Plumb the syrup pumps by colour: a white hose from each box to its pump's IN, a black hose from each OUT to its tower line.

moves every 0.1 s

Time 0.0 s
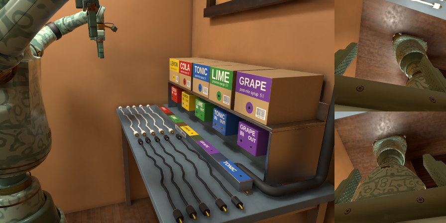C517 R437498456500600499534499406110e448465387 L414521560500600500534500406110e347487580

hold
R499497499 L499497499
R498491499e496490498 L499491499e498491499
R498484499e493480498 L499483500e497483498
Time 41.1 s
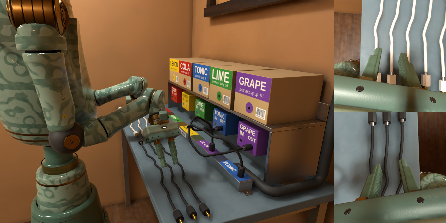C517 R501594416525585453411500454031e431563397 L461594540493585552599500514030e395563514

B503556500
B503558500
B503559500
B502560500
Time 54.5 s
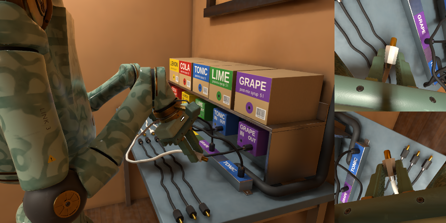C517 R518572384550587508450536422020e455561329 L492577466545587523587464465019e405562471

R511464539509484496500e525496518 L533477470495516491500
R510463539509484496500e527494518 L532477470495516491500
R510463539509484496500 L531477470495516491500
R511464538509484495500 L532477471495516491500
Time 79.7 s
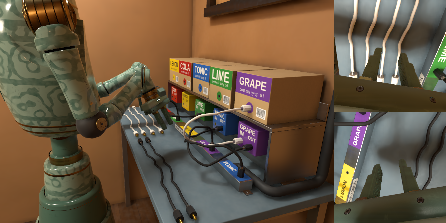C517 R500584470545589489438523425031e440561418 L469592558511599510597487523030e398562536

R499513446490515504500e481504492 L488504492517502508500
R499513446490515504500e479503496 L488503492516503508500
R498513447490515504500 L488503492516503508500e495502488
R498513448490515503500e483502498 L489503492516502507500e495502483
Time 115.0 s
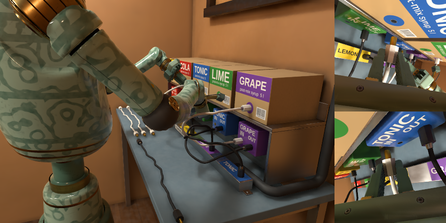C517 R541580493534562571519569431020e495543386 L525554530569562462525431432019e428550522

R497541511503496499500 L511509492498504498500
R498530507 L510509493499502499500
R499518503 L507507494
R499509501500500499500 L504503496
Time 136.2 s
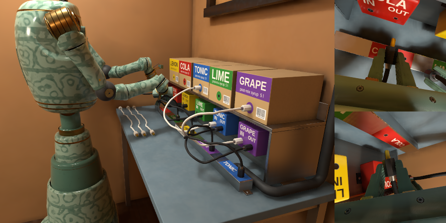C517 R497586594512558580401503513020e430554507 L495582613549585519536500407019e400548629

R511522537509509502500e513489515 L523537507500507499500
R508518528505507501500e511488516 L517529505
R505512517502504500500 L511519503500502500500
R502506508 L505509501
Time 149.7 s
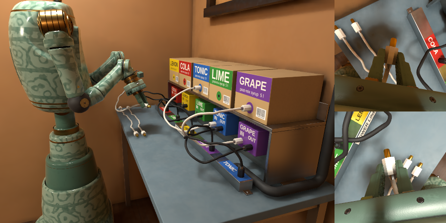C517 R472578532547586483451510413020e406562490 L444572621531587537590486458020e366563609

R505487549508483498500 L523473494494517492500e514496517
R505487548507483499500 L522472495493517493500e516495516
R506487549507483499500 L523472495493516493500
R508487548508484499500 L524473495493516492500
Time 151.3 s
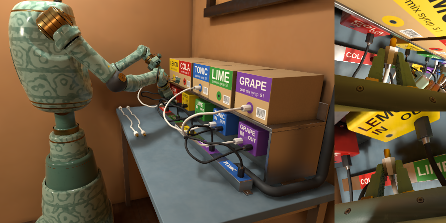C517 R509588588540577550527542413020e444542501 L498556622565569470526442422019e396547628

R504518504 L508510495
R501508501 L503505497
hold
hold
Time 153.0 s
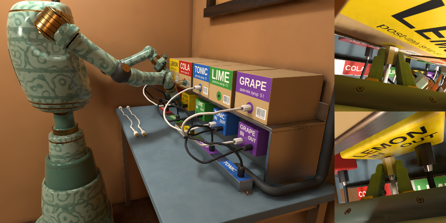C517 R519590589540577550527542414020e449534511 L507557626565570470525443422019e405540628

R517500506501501497500 L518500506
L515499505500498497500
R514499504 L514499505
R508499503501501498500 L507499503500499498500
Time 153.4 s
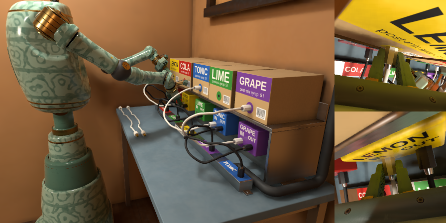C517 R519590590540577550528542413020e449533512 L508557626565570470525443422020e406539628

R506504502500500501500 L506505502500500501500 B500500500
hold
hold
hold
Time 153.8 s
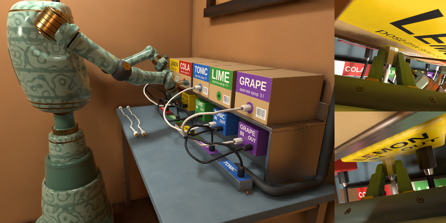C517 R519590590539577550528542414020e449533512 L508557626565570470525443422019e406539629

hold
R506505502500501500511 L507505502500499500511
hold
hold
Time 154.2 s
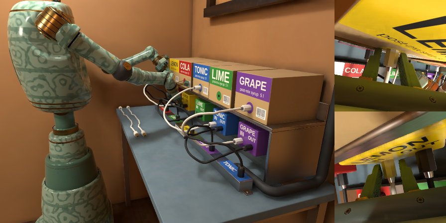C517 R521591590539578550527542413030e449532513 L509558627565570470526443422030e406539628

L501500500500500500500
hold
hold
hold
hold
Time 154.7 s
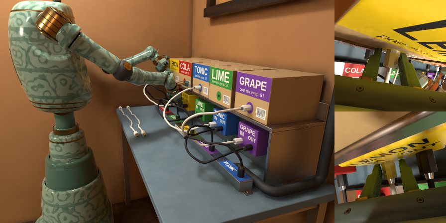C517 R521591590539577550527542414031e449532513 L509558627564570470525443422030e406539628

hold
R500500499
R494499497 L499497502
R487496494 L496493504
R480491490500501500500 L491489505500499500500
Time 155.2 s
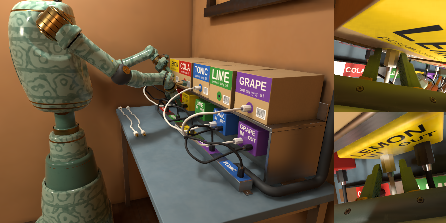C517 R517590588539577550527542413031e448536509 L508556628564570470526443422030e405539629

R474484486499502500500 L487487506501497501500
R476475484498505501500 L485489505502494502500
R483468485498508501500 L484491503502492503500
R488465486497509501500 L484494502502491504500
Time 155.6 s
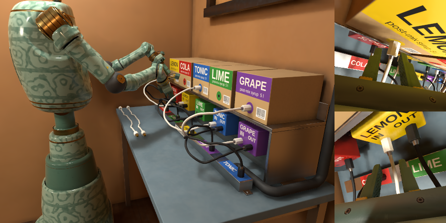C517 R508579582542579544519540410031e444543499 L502552630565573477535446424030e402541631

R490464486497509501500 L485495501503491504500
R493471489497508501500 L488497500502493503500
R495481493498506501500 L492498500501496502500
R497490497 L496499500501498501500
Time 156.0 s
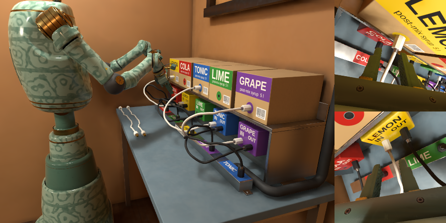C517 R505568578546581537509537408031e442544498 L497551630563576485544449426030e399543630

hold
hold
R495500498499502501500e500500500 L493500498500498501500
R488500496498506501500e495504501 L484500496501494502500
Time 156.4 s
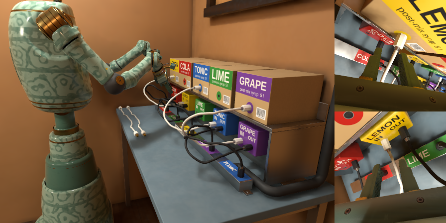C517 R504568577546582535507536407031e442544498 L495551629563577487546450427030e399544630

R480500492497510501500 L474500494503490504500
R473500489496513501500 L465500491504487505500
R469500487495515502500 L460500490504486506500
R467500487494516502500 L457501490504485507500
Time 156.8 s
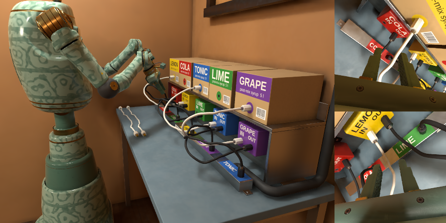C517 R492568572549584521487531406031e435550501 L480551626558582503563458435030e392550626

R467500487494517502500 L456501490504484507500
R467500485494517502500 L457501490505484507500e490515463
R470502481495515502500 L460504491504485507500
R475504475495514502500e474510502 L463508494503486506500
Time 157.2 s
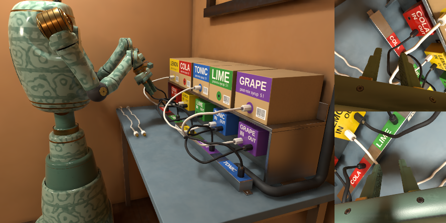C517 R481568566550587505468524409031e420555508 L464552622549585518578467447030e387556613

R482508465496512501500e480511489 L468516498503488505500
R489511458497510501500e481512479 L473522502502490504500
R493513452498509501500e482511473 L476526504501492503500
R494513450498508501500e483510470 L477528504501492503500
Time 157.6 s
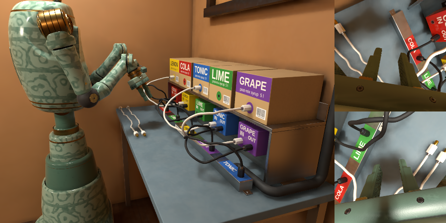C517 R475574546548587493452520415031e412560500 L451562623540587528588473460030e376561609

R494513449498508501500e483509468 L477528505501492503500
R495513449498508501500e484506467 L477527505501493502500
R495514450498508501500e485504466 L477527505501493502500
R494513450498507501500e485502465 L477527505501492502500
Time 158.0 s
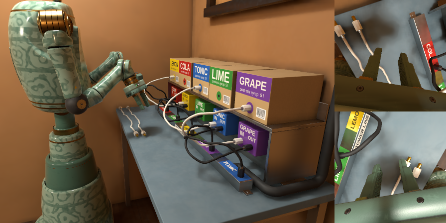C517 R473579527546588487443518420031e405563485 L442573625534588533592476469030e362562614

R494513452498507501500e486500466 L479526504501493502500
R495512455498507501500e488498467 L480524504501494502500
R496509465498506501500 L484519504501495502500
R498505477499504500500 L489512502500496501500
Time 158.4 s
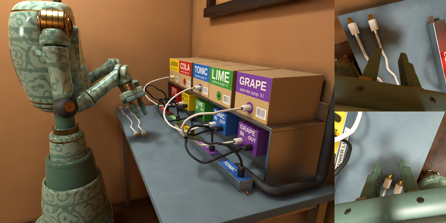C517 R471584507543588480435515426031e400562471 L433583627528588538595479478030e352562617

R499503488 L495506501
hold
L500500500
hold
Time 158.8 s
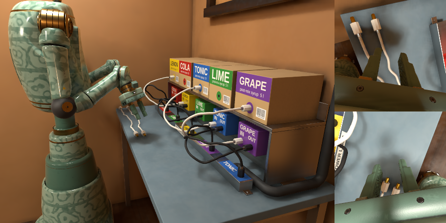C517 R471585505543588480434515426031e399562469 L432585627527588538596479479030e351562617

hold
hold
B497498500
B489494501
B479488502
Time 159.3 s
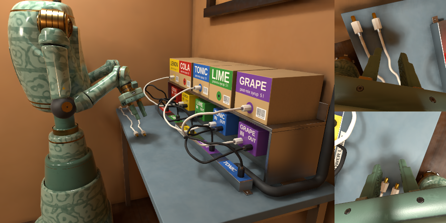C517 R470585505543588479434514426031e397562468 L431585626527589538596480480030e349562616

R497499498500500500500 B473485502
B474485501
B482490501
hold
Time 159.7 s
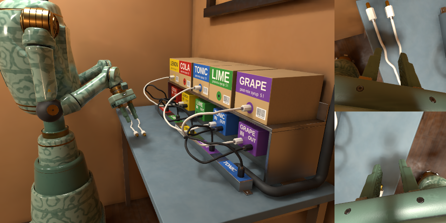C517 R461585495543588480435515426031e389562459 L422584616527588538596479480030e341562607

hold
hold
hold
hold
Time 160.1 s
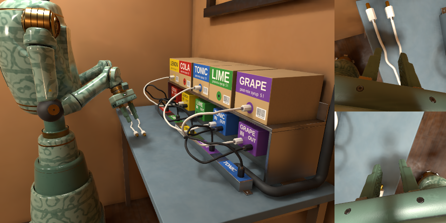C517 R461585496543588479435514426031e390562460 L423585618527588538596480480030e341562607

hold
hold
hold
hold
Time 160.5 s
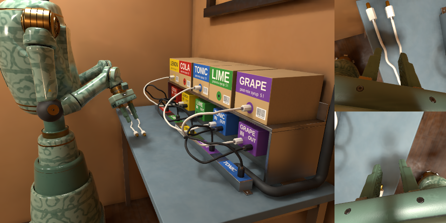C517 R461585496543588479435514426031e389562459 L423585617527588538596479480030e341562607

hold
Re504499495
Re510497489
R501500501e512496489 L500500501
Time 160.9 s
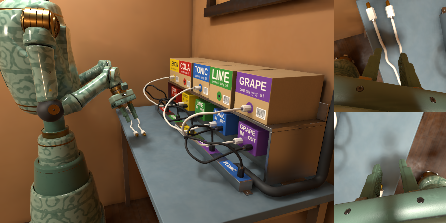C517 R461585496543588479435514426031e391561457 L422585617527588538596479480030e341562607

R502501507499502500500e506500507 L502501505501498501500
R503503514498505501500 L504503511501495502500
R505506525497508501500 L507506519502492504500
R507507534496510501500 L510508526503490505500
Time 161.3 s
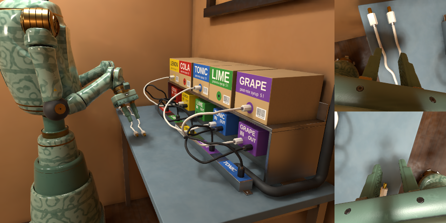C517 R462586500541588476431512429031e394562466 L424586621523589541597482485030e345562606

R509508540496511502500 L512509530504488506500
R509508543496512502500 L512510531504488506500
R508510542495512502500e518490551 L511510530504488506500e528496506
R507512538495512501500e525487539 L510512528503488506500e527495508
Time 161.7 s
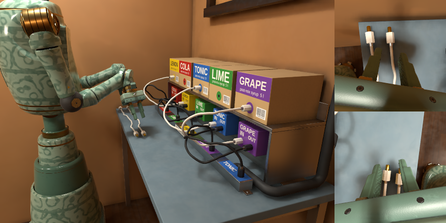C517 R466590520532587461418505443031e400560490 L429591635505587549600493503030e357561607

R506518528496511501500e525487525 L508518522503489505500e523495507
R504523518497510501500e520489516 L505523514503490504500e516496505
R501523508499507501500 L501522506503493503500
R499518501500504501500 L499517502502497502500
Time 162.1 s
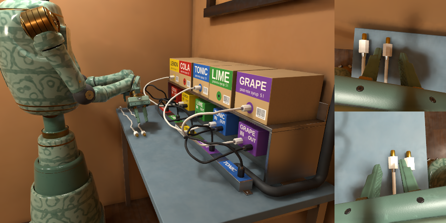C517 R468599529524585452410500456031e409556499 L432600642491585552598499518030e365559609

R499510499500501500500 L499509500500499501500
hold
L500500499
hold
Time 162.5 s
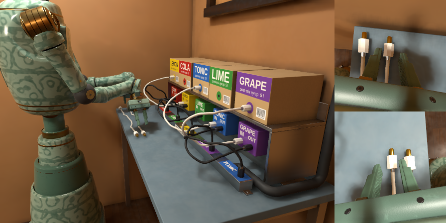C517 R468602529523585452410500457031e409555499 L432602642490585552598500519030e365559609

L499501500
R500505498e498500501 L499505502
R501511496e498500501 L499510504500501499500
R501516496500501500500e500501499 L499515505
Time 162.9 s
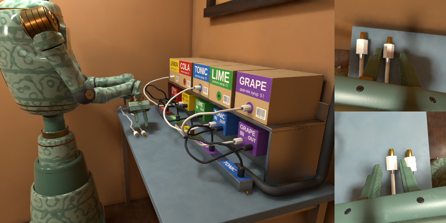C517 R469604528523585452410500457031e409555499 L432605643490585552598500518030e364559610

R502518495e503501497 L498519505500501500500
R502516495 L499517504
R501513496 L499513503
R500509498 L499509502
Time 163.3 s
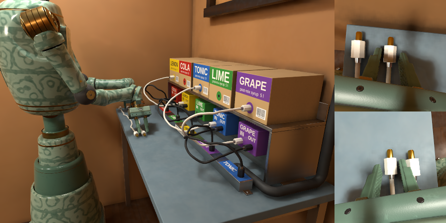C517 R469612526523585452409500458031e410556498 L431613645491585552598500518030e364558613

R500506499 L499506501
hold
hold
R499500500501500500469 L500499499500500500469
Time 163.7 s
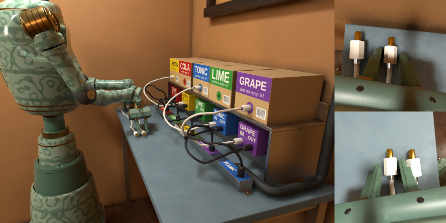C517 R469613526523585452410500457031e411556498 L431614645491585552598500517030e364558613

hold
hold
L500500500
hold
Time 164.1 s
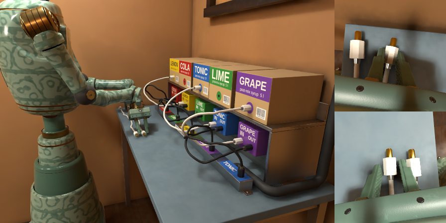C517 R469613526523585453410500457031e410556497 L431614645491585552598500517020e364558613

hold
R500499500
hold
R500498500 L499499500
R500491501500498500500 L500492499500502500500
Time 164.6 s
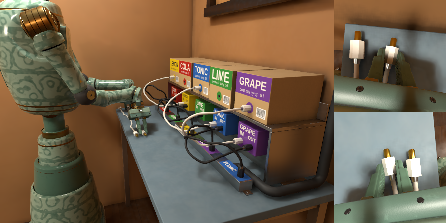C517 R469613526523585453410500457020e410556497 L431614645491585552598500517020e364558613

R499483502500497500500 L501482497500503500500
R498471503500494500500 L501470493500506500500e493501499
R497463501499491500500 L501463488500509500500e491502497
R494463490499489500500 L497463479500511500500e489505490
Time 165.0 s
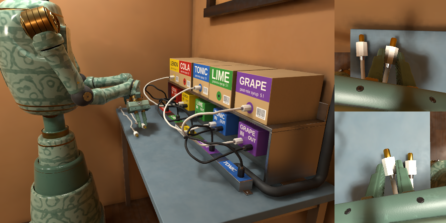C517 R469601527527585455414501449020e406557497 L431602642496585552600499508020e361559612

R490469478499489500500e477511483 L493468469501511501500e488507482
R488476465499489500500e474512474 L490475462501510501500
R487480457499490500500e476511466 L488479457500509501500
R486482456499491500500e479508463 L486482457500509501500
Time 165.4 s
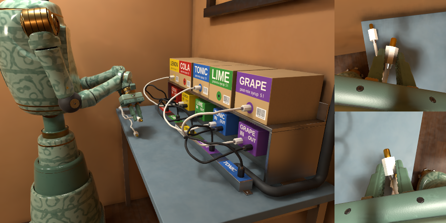C517 R465591516534585460422501437020e396562485 L428591629503585553600499494020e355562603

R487483459499492500500e482505464 L487483460500508500500
R490487468499494500500 L490487469500506500500
R493492479499496501500 L493491479500504501500
R497496490 L497496489
